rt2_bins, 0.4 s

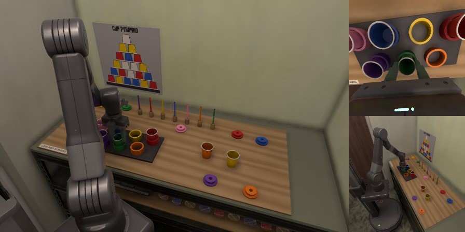R 382 259 80, 0 0 -100, 29 -96 0, 45. Base. Camera -145 -439 826, 65 47 -60, 58 -82 -1

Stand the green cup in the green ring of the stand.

0 128 128 127 127 128 128 87 128 128 128
